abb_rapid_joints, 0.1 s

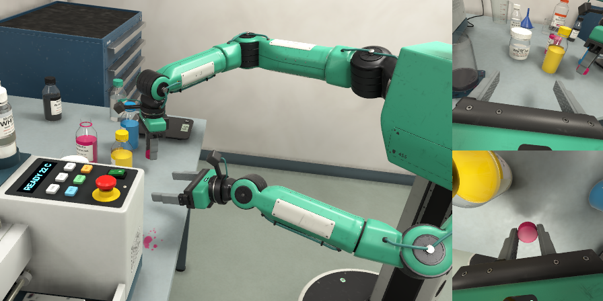R joints 62 80 -71 86 -94 82 23, 519 -630 58, -1 0 -100, -30 -95 1, 33. L joints 52 -19 -71 58 -154 19 18, 615 -415 93, 44 -86 -25, -89 -46 1, 96. Torso joints 543. Camera 1129 266 650, -64 -62 -46, -73 67 11
T_ROB_R: MoveAbsJ [62.1,79.8,-70.7,85.7,-94.5,81.8,23.2], vmax, fine, tool0;
T_ROB_R: g_MoveTo 32.6;
T_ROB_L: MoveAbsJ [52.4,-18.5,-70.9,57.6,-153.7,18.8,18.1], vmax, fine, tool0;
T_ROB_L: g_MoveTo 95.8;
Set_torso [542.6];

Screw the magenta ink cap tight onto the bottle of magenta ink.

T_ROB_R: MoveAbsJ [68.0,79.1,-71.0,83.4,-94.2,87.2,-2.1], vmax, fine, tool0;
T_ROB_R: g_MoveTo 0.0;
